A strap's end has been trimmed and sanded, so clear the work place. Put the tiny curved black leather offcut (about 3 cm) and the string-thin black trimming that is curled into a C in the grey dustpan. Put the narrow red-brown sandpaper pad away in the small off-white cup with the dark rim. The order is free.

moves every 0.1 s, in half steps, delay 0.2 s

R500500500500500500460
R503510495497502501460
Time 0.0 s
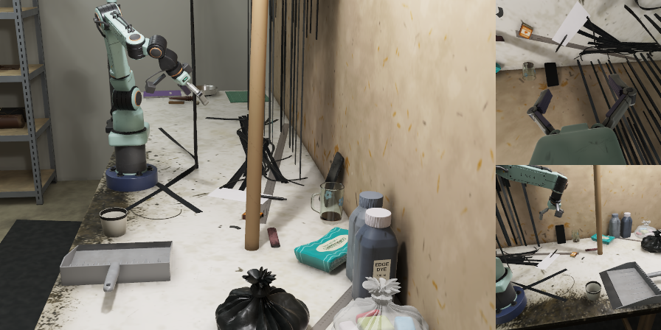C518 R464586674548578540447489584092e400530699

R509524487493504505460
R519546474488506509460
R527568463482510515460
R535586453478514520460
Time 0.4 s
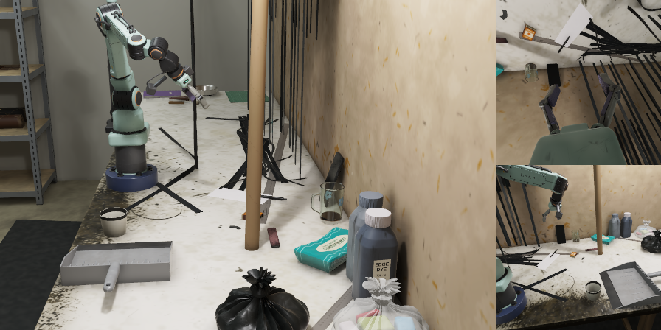C518 R465588672547580538448490585059e401530699

R539598446472516521469
R541602443471516520500
R540604440470516522500
R540604440470518522500
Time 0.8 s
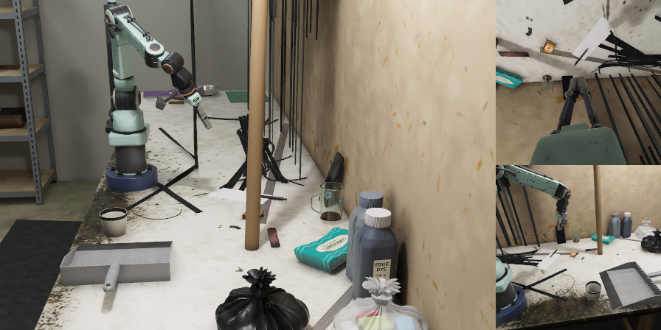C518 R471603664540589523456497590000e408531697

R542606441470518522500
R541606443469518519500
R541606443469518519500
R541604443467518518500
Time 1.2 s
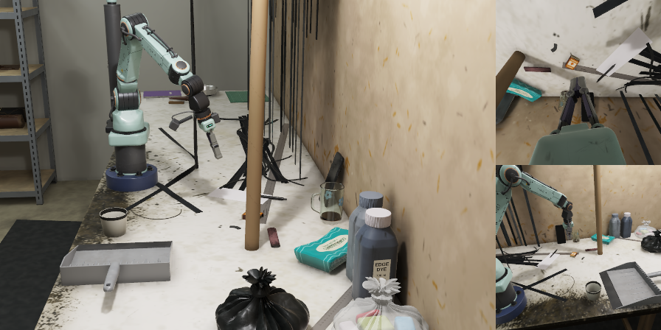C518 R479622653529596503465508593000e420537691

R541606443467518518500
R538602448470516518500
R534598455471516516500
R526584464477514513500
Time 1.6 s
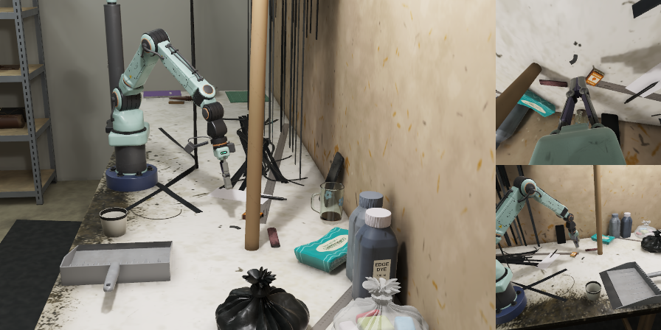C518 R486641643517597482474522594000e435547686

R519572474482510508500
R511554483489506503500
R507538492
R502522496
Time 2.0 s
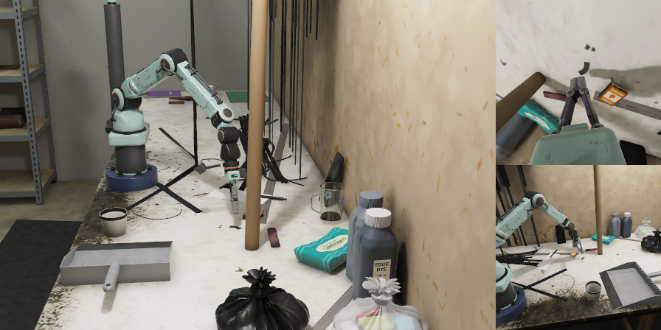C518 R490656637508594468478533592000e447561683

hold
hold
hold
hold
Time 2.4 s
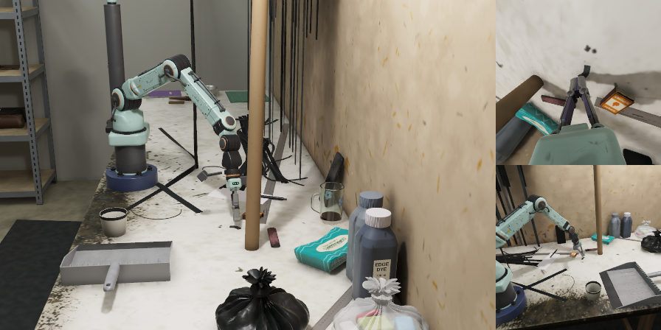C518 R491660636508594467479534592000e450565683

R500504500
R499510497
R499514497
R498514495
R498512495
R497512496
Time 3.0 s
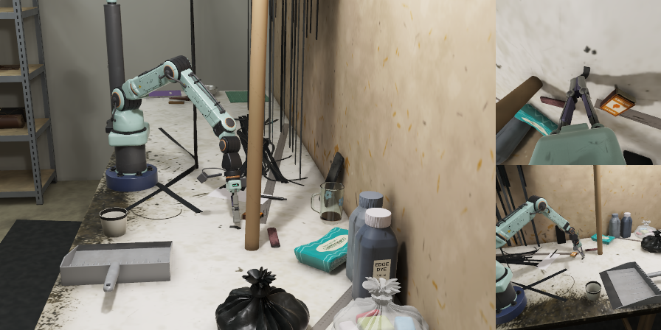C518 R491661636508594467479534592000e450566682

R499514497
R500514500
R500514500
R500500500
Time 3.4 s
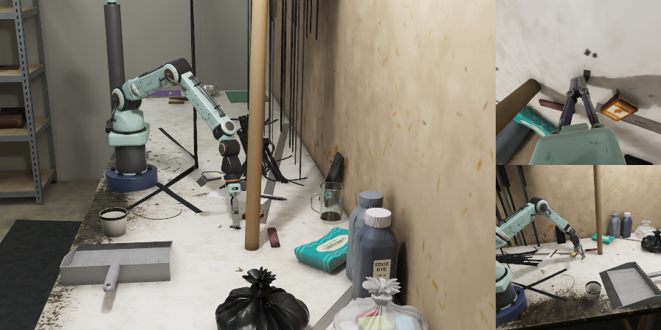C518 R490663636508594467479534592000e450568681

hold
R500500500
hold
hold
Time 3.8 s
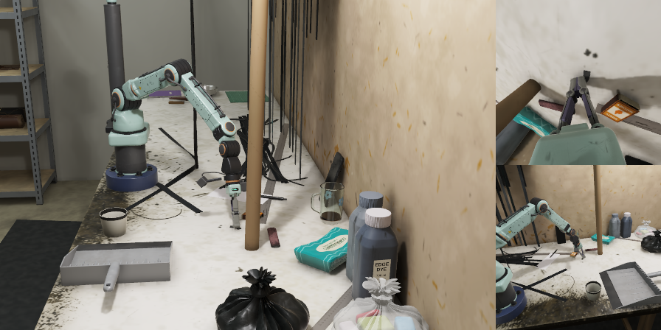C518 R491664635508594467479534592000e450568681

hold
R500502500
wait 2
R494502499
R482502495
R461502488
R440502481
R427502476
R422502475
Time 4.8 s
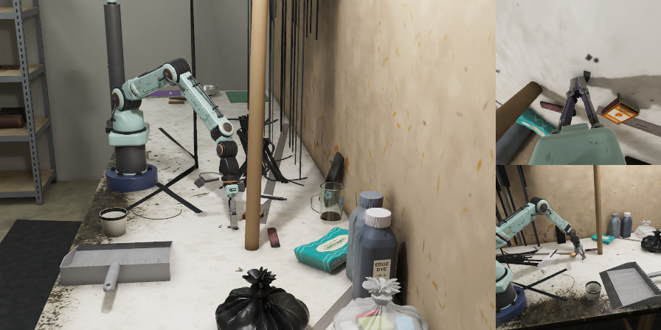C518 R488664635508594467479534592000e449567680

R422502475
R422502475
R421502473
R423502474
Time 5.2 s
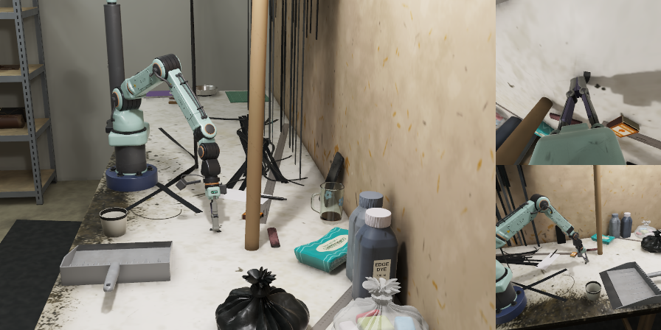C518 R475664630508594467479534592000e442564677

R425502475
R423502474
R423502474
R423502474
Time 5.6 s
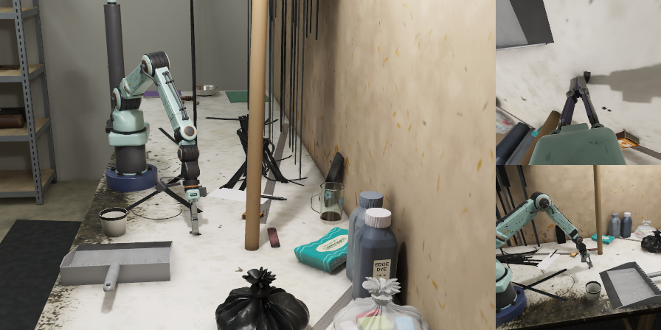C518 R461664626508594467479534592000e435561674

R423502469
R428502465
R441502463
R457502462
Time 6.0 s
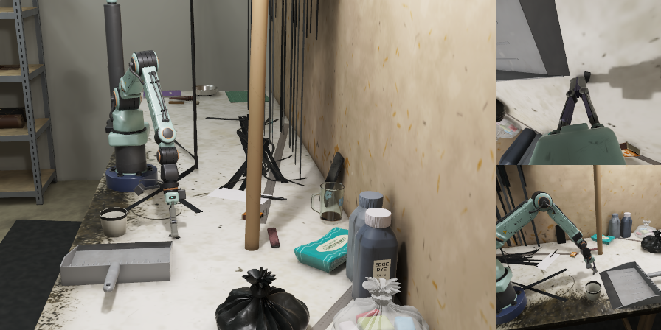C518 R448664621508594467479534592000e428560671

R468502462
R477498462
R481496460
R487496461
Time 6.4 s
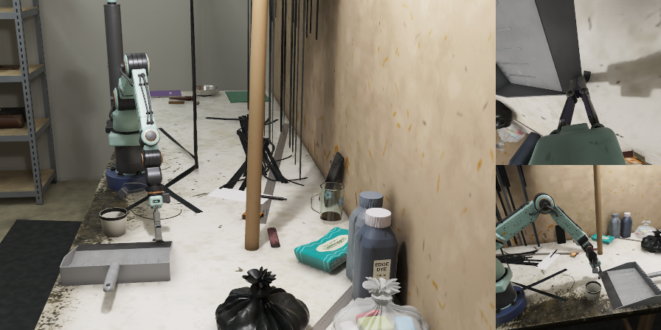C518 R439664614508594467479534592000e423562669

R491496458
R494496458
R497498455
R501502457
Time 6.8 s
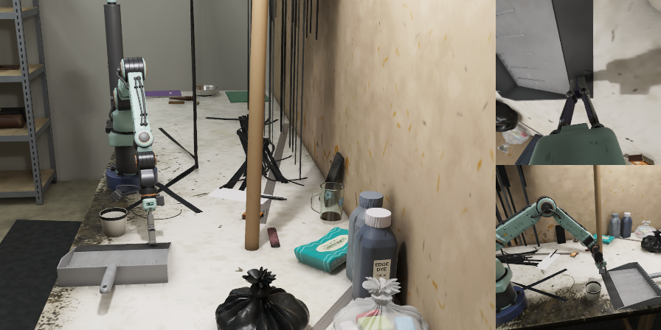C518 R436663607508594467479534592000e421564667

R502506455
R503508458
R502508467
R501506478
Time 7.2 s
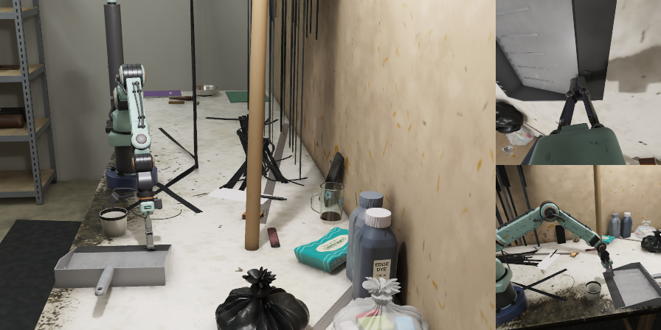C518 R436662600508594467479534592000e420569665

R501502487
R499494493
R501482498
R501468498
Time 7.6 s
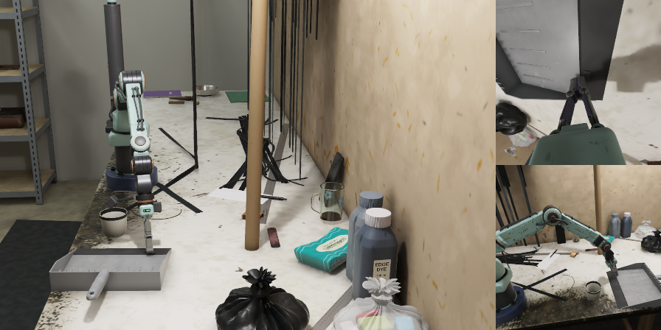C518 R436662595508594467479534592000e420572663

R501464498
R500472500
R500484500
hold
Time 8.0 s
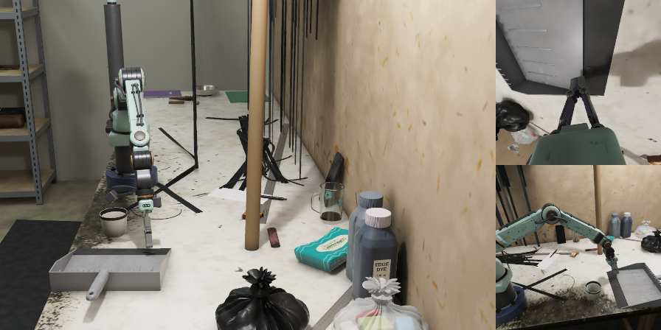C518 R437658594508594467479534592000e420570664

R500498500
hold
hold
R500502504499506502500
R498506508497512501500
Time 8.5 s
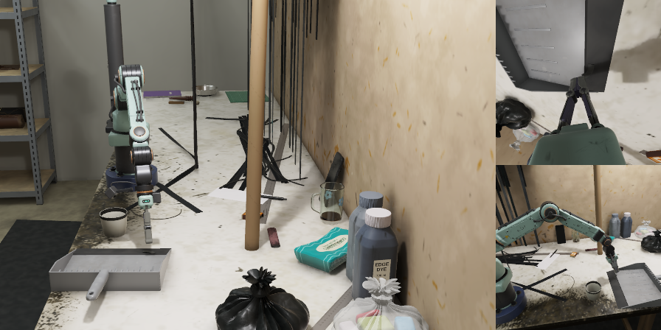C518 R436656595508594467479534592000e420568665

R498510512496520500500
R498514517496526500500
R497516519494530499500
R497518519494528499500
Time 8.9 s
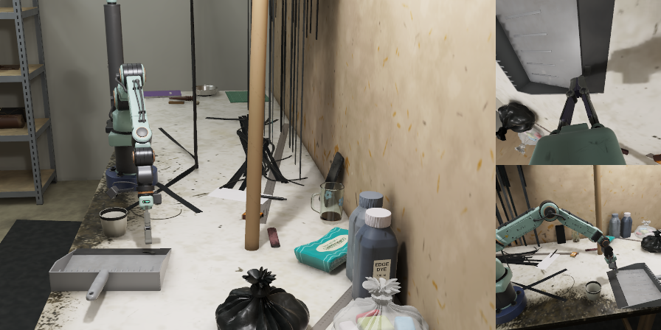C518 R436657596505593465487536592000e421568665

R497524514496520500500
R498528512
R498526508
R500518504
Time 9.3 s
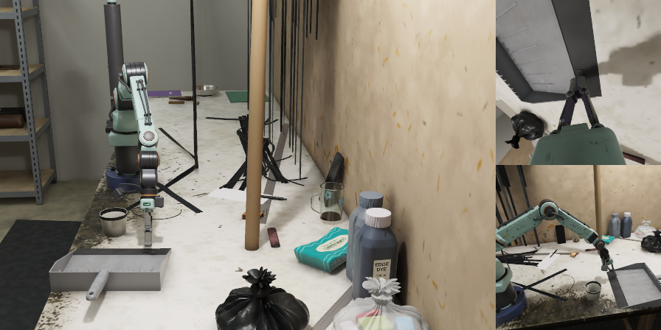C518 R435660599500592461501539592000e422567666

hold
hold
hold
hold
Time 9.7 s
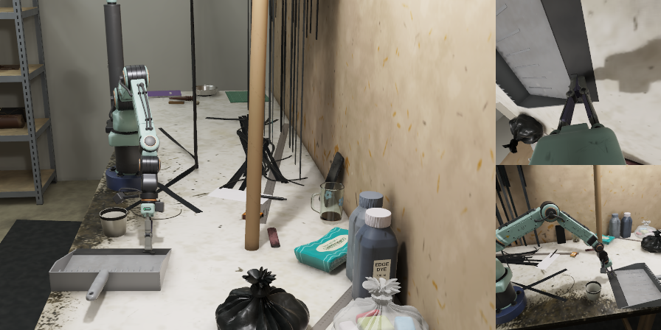C518 R435663600499592461501539592000e423569665

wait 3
R499500497
R500498496
R499496490
R500496484
R500496479
R500496479
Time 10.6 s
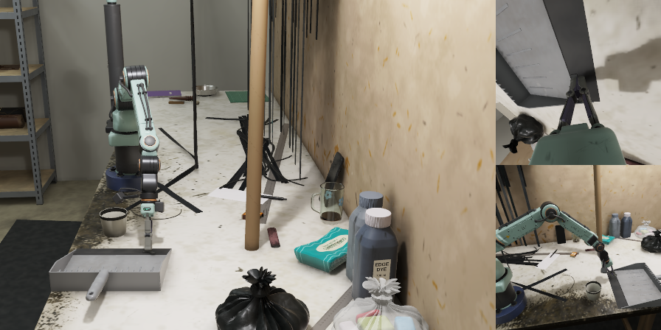C518 R435663599499592461501539592000e423569665

R498496478
R500498479
R499498481
R500498484
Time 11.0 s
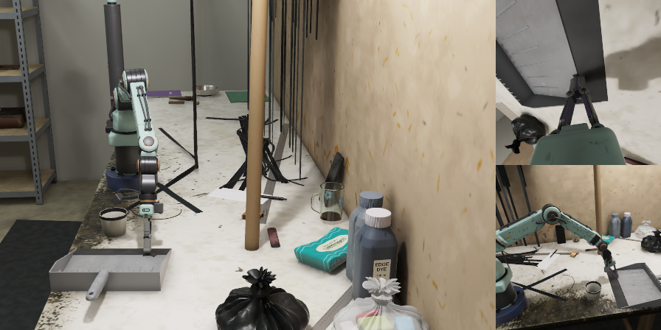C518 R435662595499592461501539592000e423571664

R498498487
R499502490
R500504491
R500504491
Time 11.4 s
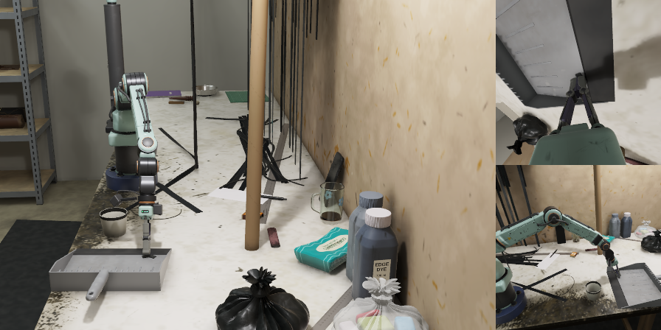C518 R435662592499592461501539592000e422574663

R500502488
R499502486
R501502482
R500500479
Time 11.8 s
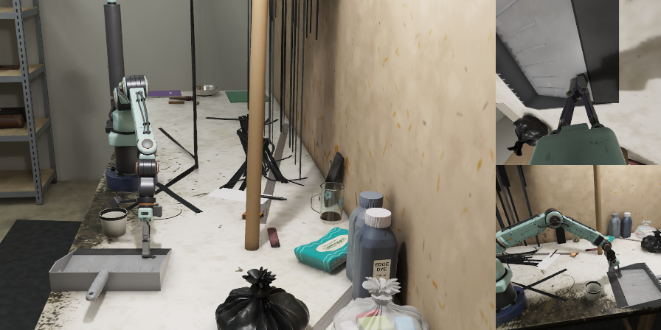C518 R435662590499592461502539592000e422575663

R500500475
R498500474
R500500475
R500500479
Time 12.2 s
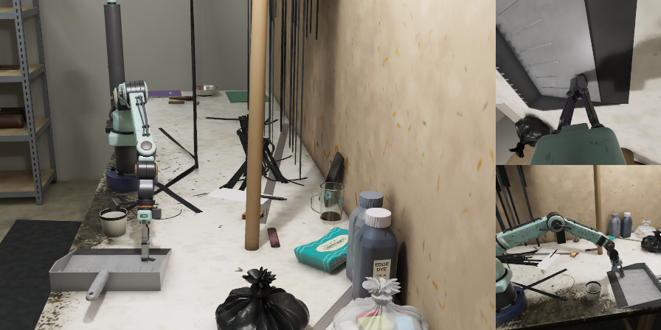C518 R435663586499592461502539592000e422579662

R499494486
R499488493
R499474497
R500466500
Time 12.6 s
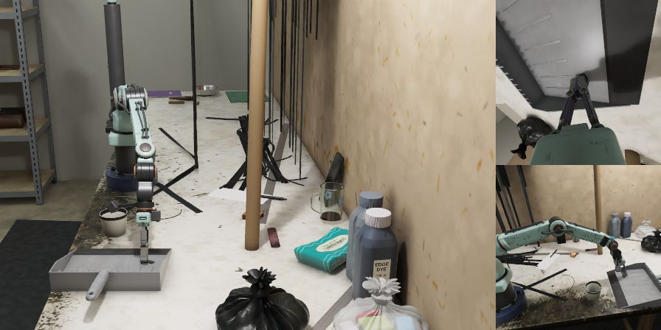C518 R435662583499592461502539592000e422583661

R500464500
R500472500
R500484500
hold
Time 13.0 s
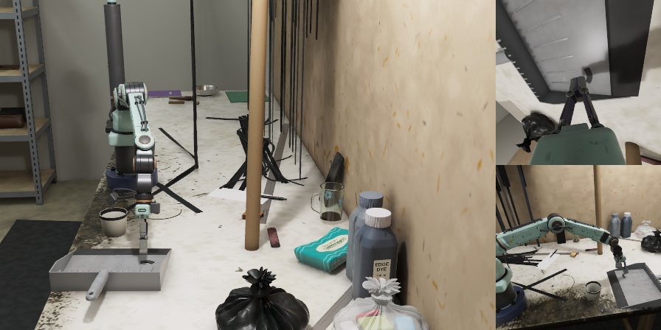C518 R435656583499592461502539592000e422580661

hold
hold
R501490514500500500520
R502482533502500501500
R506476560508496502500
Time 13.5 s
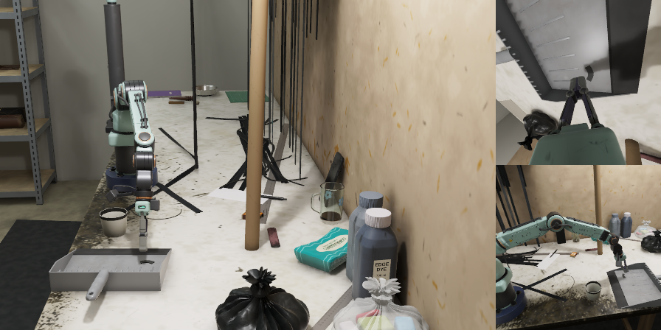C518 R435655583499592461502539592000e422579662

R507478584514492503500
R507482604520490502500
R505488615521488503500
R506492622521488503500
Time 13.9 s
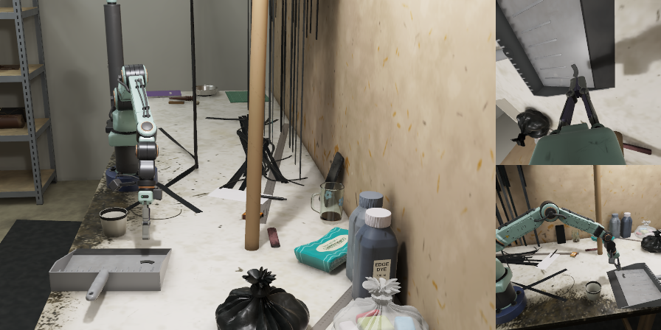C518 R436651594499594466498534594000e422568665

R506496622521488503500
R508498623521488503500
R508500623522488501500
R508502623522488501500
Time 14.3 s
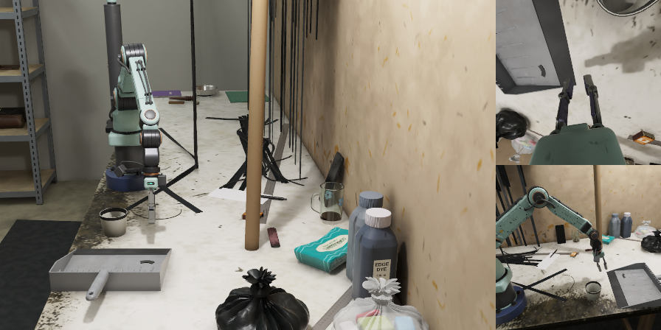C518 R437650616500598478491522597020e421555672

R506504622522488501500
R505510615522488501500
R506516601520490502500
R505524578515492501500
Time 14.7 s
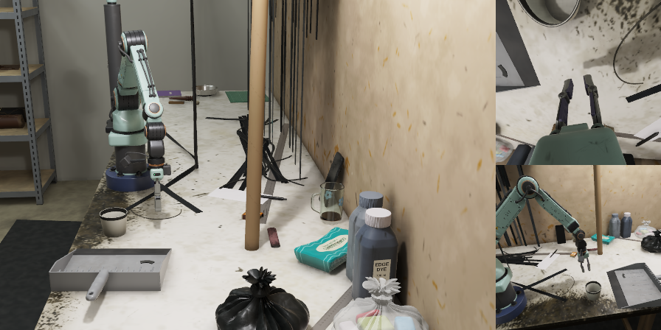C518 R438650638500600491483509598020e421547679

R503528557511494501500
R501528532
R501524514
hold
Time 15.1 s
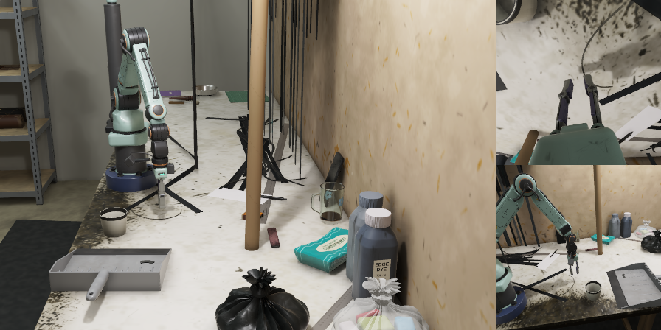C518 R438654651500600499479500598020e422545681

hold
hold
hold
R503514499
R504530500
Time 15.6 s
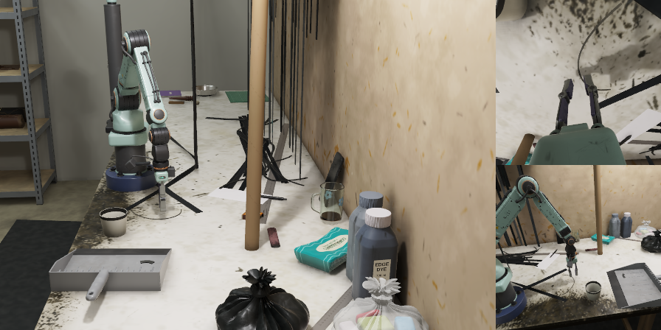C518 R439657652500600500478500598020e423547680

R504540500
R504540500
R503530499
R500518500
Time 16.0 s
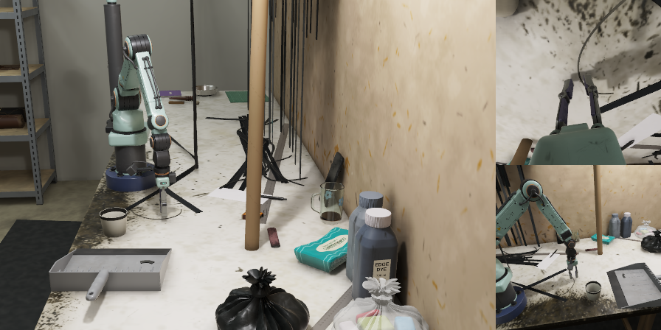C518 R439662652500600500478500598020e424550678

hold
hold
R500504500500500500490
R500504500500500500490
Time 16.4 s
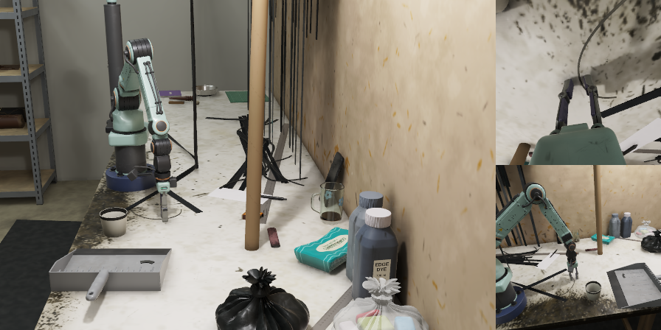C518 R439664652500600500478500598020e425552676

R500504500500500500490
R499504502500500500491
R499504502500500500495
R499504502500500500495
R500504500500500500493
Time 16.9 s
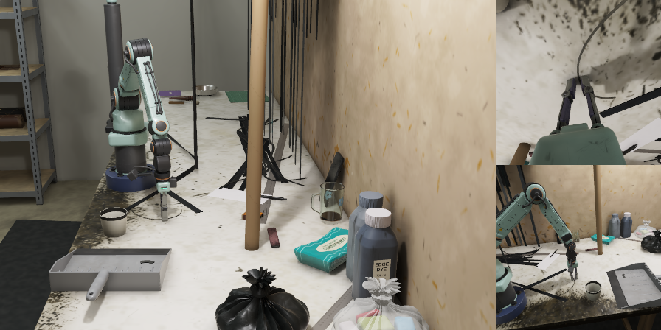C518 R440664652500600500478500598010e425552676

hold
hold
hold
R500502500
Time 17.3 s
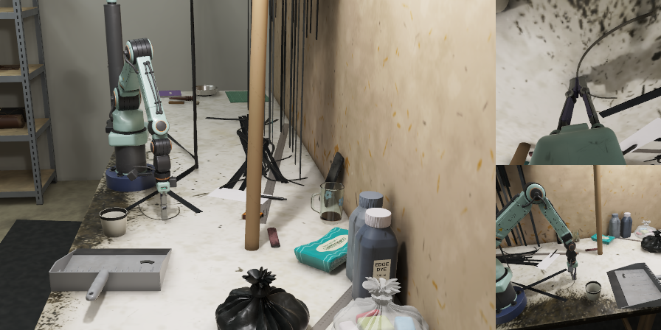C518 R439664652500600500478500598001e425552676

R499494502
R499482502
R496462507
R496446511
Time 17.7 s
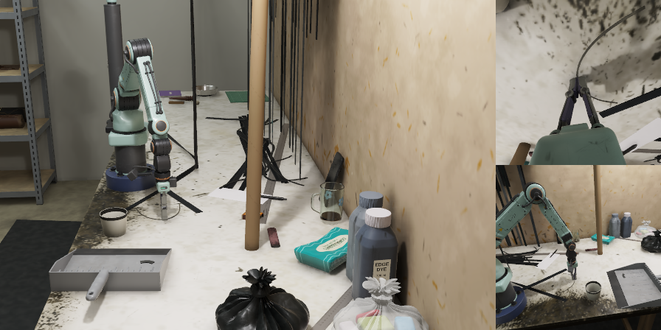C518 R439664652500600500478500598000e425552676

R494448515
R495462513
R495480509
R498490504
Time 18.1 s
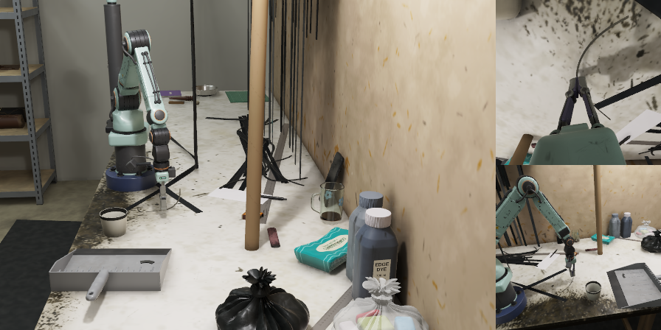C518 R439656654500600500478500598000e423546681

hold
hold
hold
R502480492
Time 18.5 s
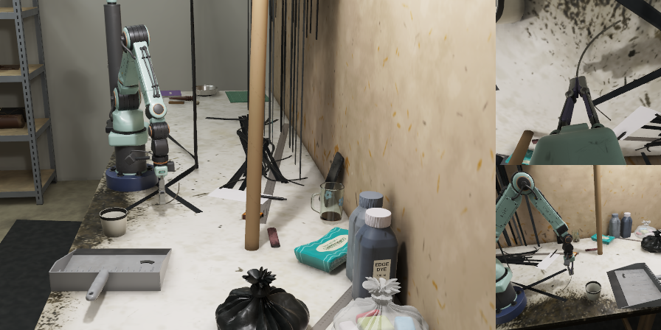C518 R438654655500600500478500598000e422544683

R503456481
R505428471496502498500
R507412463494502499500
R505400450489502499500
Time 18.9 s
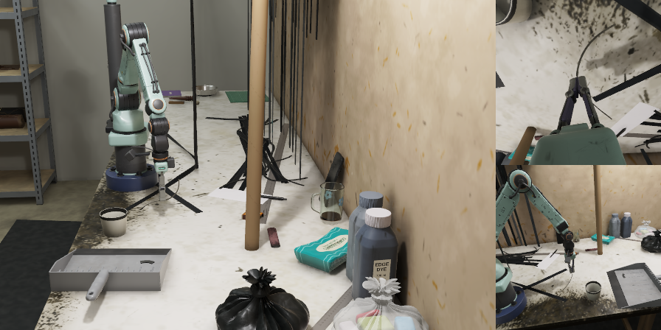C518 R439649653500600500478500598000e421542684

R502400435484504500500
R495408417480504498500
R489424403480504498500
R481446389480504498500
